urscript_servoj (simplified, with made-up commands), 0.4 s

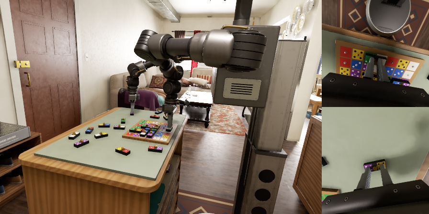R joints 90 24 -128 55 -58 21 -71, 643 -356 42, 0 0 -100, 30 -95 -1, 26. L joints 95 -23 -117 99 -61 0 -151, 329 -103 58, 0 1 -100, 3 100 1, 9. Torso joints 792. Base. Camera 179 870 413, 20 -95 -25, -97 -22 5
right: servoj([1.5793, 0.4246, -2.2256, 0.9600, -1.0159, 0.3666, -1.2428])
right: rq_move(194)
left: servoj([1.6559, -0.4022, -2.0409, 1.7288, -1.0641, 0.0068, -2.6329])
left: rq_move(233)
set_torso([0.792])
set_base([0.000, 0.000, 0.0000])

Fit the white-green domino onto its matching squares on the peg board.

right: servoj([1.5907, 0.4243, -2.2262, 0.9697, -1.0274, 0.3629, -1.2387])
right: rq_move(253)
left: servoj([1.6527, -0.3906, -2.0250, 1.7367, -1.0747, -0.0008, -2.6363])
left: rq_move(200)
set_torso([0.785])
